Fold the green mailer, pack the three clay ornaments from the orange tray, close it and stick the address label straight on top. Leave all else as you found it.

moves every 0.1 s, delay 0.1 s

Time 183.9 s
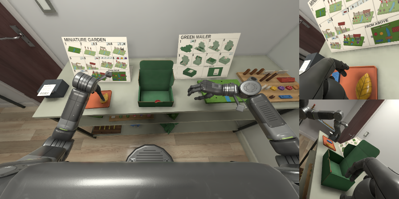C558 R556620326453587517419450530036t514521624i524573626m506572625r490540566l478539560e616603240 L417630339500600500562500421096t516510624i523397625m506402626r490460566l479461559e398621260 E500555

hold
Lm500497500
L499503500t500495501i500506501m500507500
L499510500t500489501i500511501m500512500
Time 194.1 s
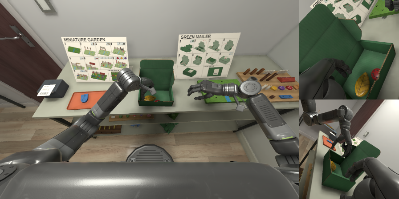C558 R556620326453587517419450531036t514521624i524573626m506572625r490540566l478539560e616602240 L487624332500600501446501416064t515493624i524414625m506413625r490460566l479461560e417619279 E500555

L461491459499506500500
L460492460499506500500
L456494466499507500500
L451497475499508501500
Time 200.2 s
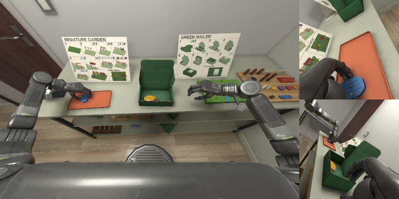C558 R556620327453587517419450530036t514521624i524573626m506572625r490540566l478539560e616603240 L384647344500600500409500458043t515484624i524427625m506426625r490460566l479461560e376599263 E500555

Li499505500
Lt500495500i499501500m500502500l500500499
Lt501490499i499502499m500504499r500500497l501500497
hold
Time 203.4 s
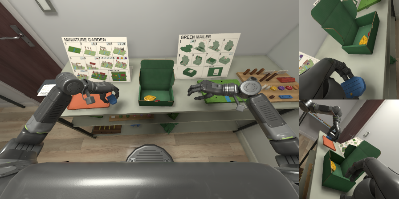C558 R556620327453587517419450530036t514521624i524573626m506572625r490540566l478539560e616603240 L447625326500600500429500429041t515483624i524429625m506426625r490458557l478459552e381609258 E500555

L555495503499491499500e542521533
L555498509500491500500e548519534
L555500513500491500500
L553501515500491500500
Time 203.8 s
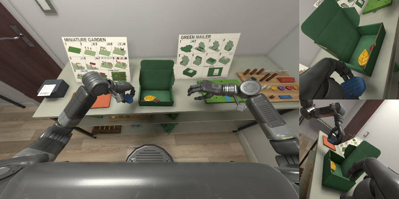C558 R556620327453587517419450531036t514521624i524573626m506572625r490540566l478539560e616603240 L470624329500600499439500420041t515483624i524429625m506426625r490458557l478459552e401617272 E500555

L553501515500492500500
L554501515501492500500
L552501515501491500500
L552501515500491499500e541489526
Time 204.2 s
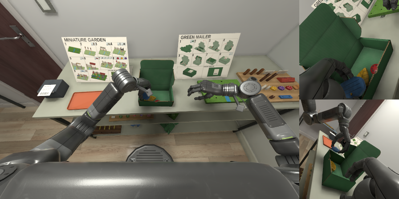C558 R556620326453587517419450531036t514521624i524573626m506572625r490540566l478539560e616603240 L493625335500600499450499413041t515483624i524429625m506426625r490458557l478459552e422618282 E500555

L552501515500492499500e533479531
L551501516501491500500e538480526
L547505515501492500500e543488514
L533519512501495499500e530498502
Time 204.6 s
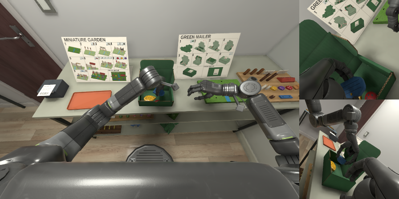C558 R556620326453587517419450531036t514521624i524573626m506572625r490540566l478539560e616603240 L515626341499600500461499408041t515483624i524429625m506426625r490458557l478459552e439611292 E500555

L514533508500498499500
L501540504500499499500
L498538501
L498531499
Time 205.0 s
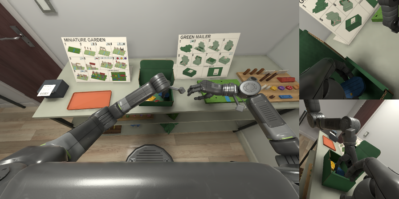C558 R556620326453587517419450530036t514521624i524573626m506572625r490540566l478539560e616603240 L519641344500600500463500407041t515483624i524429625m506426625r490458557l478459552e441615288 E500555

L499520500
L499510500
hold
hold
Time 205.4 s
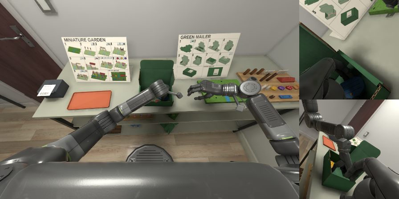C558 R556620326453587517419450531036t514521624i524573626m506572625r490540566l478539560e616603240 L519647344500600500463500407041t515483624i524429625m506426625r490458557l478459552e440617286 E500555

hold
hold
hold
L498499499
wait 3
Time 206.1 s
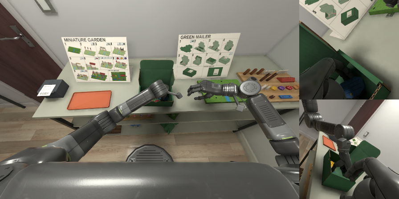C558 R556620326453587517419450531036t514521624i524573626m506572625r490540566l478539560e616603240 L519647344500600500463500407041t515483624i524429625m506426625r490458557l478459552e440617286 E500555

Li499503500
Lt500497500i500501500m500502500
Lt500501500i501500500m500499500
Li500499500
Lt500501500i500498500m500498500
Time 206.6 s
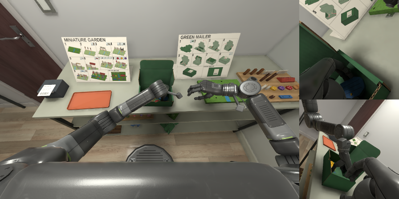C558 R556620326453587517419450530036t514521624i524573626m506572625r490540566l478539560e616603240 L519647344500600500463500407043t515485624i525428625m506425625r490458557l478459552e440617286 E500555

Lt500502500i500497500m500498500
Lt500503500i500496500m500496500
Lt500504500i500492500m500494500r500500502l500500502
Lt500502500l500500503
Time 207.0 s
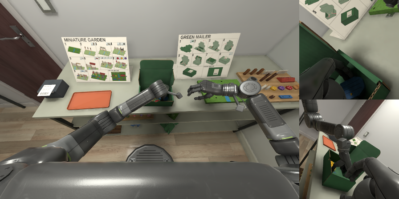C558 R556620326453587517419450530036t514521624i524573626m506572625r490540566l478539560e616603240 L519647344500600500463500407051t515488624i524423625m506421625r490458558l478459553e440617286 E500555

Lr500501506l501502505
Li499499500
Lr500500503l500500502
Lm500499500r500500502l500500502
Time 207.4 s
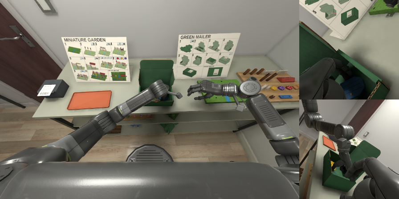C558 R556620326453587517419450530036t514521624i524573626m506572625r490540566l478539560e616603240 L519647344500600500463500407055t515488624i523419625m506418625r490459564l478460558e440617286 E500555

Lr500500502
hold
L499493500r500501501
L499484500r500501501
L499468499
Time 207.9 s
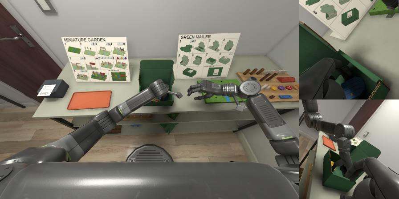C558 R556620326453587517419450531036t514521624i524573626m506572625r490540566l478539560e616603240 L519644344500600500463500407055t515488624i523419625m506418625r490460566l478461559e440616287 E500555

L499454498
L491452492501503499500e494487513
L477463484502509498500
L463476479503514496500m500501500
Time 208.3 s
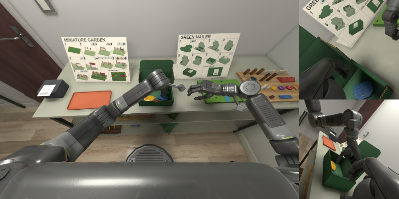C558 R556621326453587517419450531036t514521624i524573626m506572625r490540566l478539560e615603240 L514627340502600502458502409055t515488624i523419625m506418625r490460566l478461559e436612291 E500555

L456486477503516494500
L454493477504518493500
L457495480504518493500
L462497485504518494500
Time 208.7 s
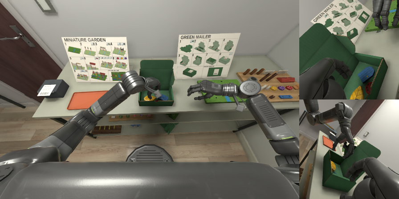C558 R556620327453587517419450530036t514521624i524573626m506572625r490540566l478539560e616603240 L497622332512599506438512423055t515488624i523419625m506419625r490460566l478461559e413615283 E500555

L466499490504518494500
L470502494504518494500
L472503497504518493500
L473503500504518493500
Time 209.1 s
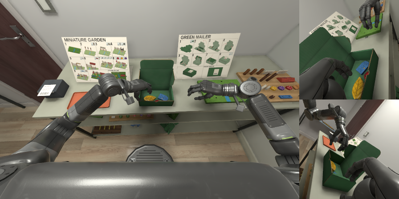C558 R556620327453587517419450531036t514521624i524573626m506572625r490540566l478539560e616603240 L485623329523597508421523443055t515488624i523419625m506419625r490460566l478461559e394611273 E500555

L475503502504518494500
L476504503504518494500
L478505503504518493500
L478505503504518493500
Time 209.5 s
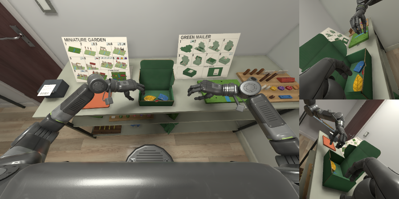C558 R556620327453587517419450530036t514521624i524573626m506572625r490540566l478539560e616603240 L475624330534594506412534467055t515488624i523419625m506419625r490460566l478461559e385606268 E500555

L478505504504519493500
L479505504504519494500
L479504504505518494500
L485502503504513495500
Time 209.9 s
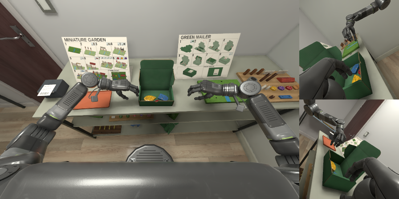C558 R556620326453587517419450530036t514521624i524573626m506572625r490540566l478539560e616603240 L467626332543590502410543493055t515488624i523419625m506419625r490460566l478461559e385606268 E500555

L493501501502507497500
hold
hold
hold
hold
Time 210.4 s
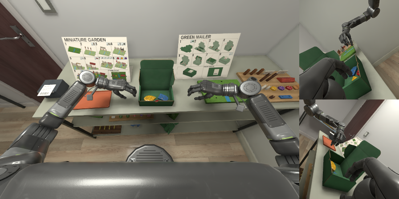C558 R556620327453587517419450530036t514521624i524573626m506572625r490540566l478539560e616603240 L465627332546589501411546499055t515488624i523419625m506419625r490460566l478461559e386607269 E500555

hold
L500500500
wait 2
R498499500500500499500t501501500i500499500m501499500 L500501500t500499500
R487499501498498493500t501505500i500494500m501495500 L506507501t500498500
R474500503497496487500m500495500 L512515502500499500500t500491500i500504500m500504500r500500499
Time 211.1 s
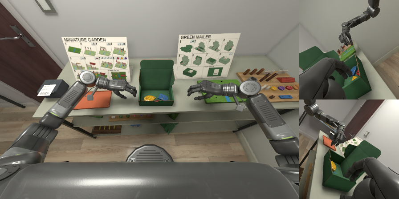C558 R554621327456589516417454530033t515523624i524571626m507570625r490540566l478539560e616602242 L466628333546589501411546499054t515488624i523419625m506419625r490460566l478461559e386607269 E500555

R467500505496495484500t500504500 L513518503t500498500i500502500m500502500r500499500
R465500505495495483500t500505499i500497499m500497499 L510518502t500495500i500503500m500503500r500499500
R466500504496496483500t500501500i500499500m500499500 L504515501500499500500t500501500r500500501
R466500503496495483500 L500512499
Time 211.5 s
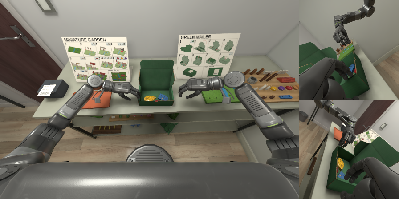C558 R541622328478597507406477526023t515528624i524566625m506566625r490540566l478539560e613600258 L471635333546589501411546498046t515483624i523422625m507421625r490459566l478461559e390610269 E500555

R466500503496495483500i500501500m500501500 L497509499
R465501505496495483500
R465502506496496483500 Lm500504501
R462503506496496483500 Lm499505501
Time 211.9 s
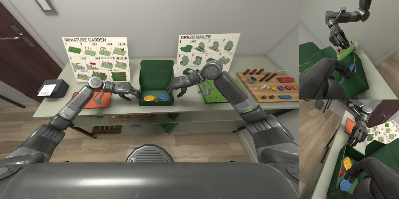C558 R528623330503600500402503520025t515527624i524567625m506567625r490540566l478539560e601600277 L470635334548588502412548498050t515484624i523420626m507419625r490460566l478461559e390611269 E500555

R459504507497496483500 Li500504500m499506501
R460508508497496484500 Lm499507501
R472521506498498490500 Li500505500m499508501
R487534504499499496500
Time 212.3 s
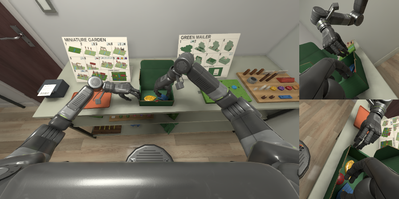C558 R513627333525597496404525515025t515527624i524567625m506567625r490540566l478539560e584599292 L471635334548588502412548498049t515484624i524421626m507418625r490460566l478461559e391611268 E500555

R498539501 Li500505499m499509500
R501534500 Lm499510500
R502525500 Lm499510500
R501515501
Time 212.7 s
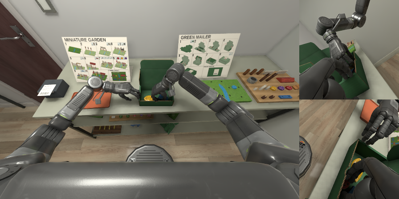C558 R512641333526597496404526514025t515527624i524567625m506567625r490540566l478539560e583604289 L470635334548588502412548498047t515484624i524423625m506420626r490460566l478461559e390611269 E500555

R500507504 Lm499510500
R500502506 Lm499510499
R501501508 Lm499511499
R501501508 Li500501500
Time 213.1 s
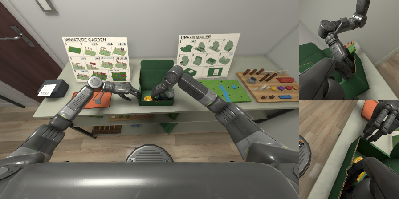C558 R512643335525597496404526514024t515527624i523565625m506567625r490540566l478539560e582604289 L471635334548588502412548498047t515484624i524424625m506420626r490460566l478461559e391611269 E500555

R501501506i500503501
hold
Li500500501m499511498
Ri501504501 L500509500m500512498
R501499501t500497500i501508501m500503500 Li500499501
R501488498t500491500i501515501m500509500
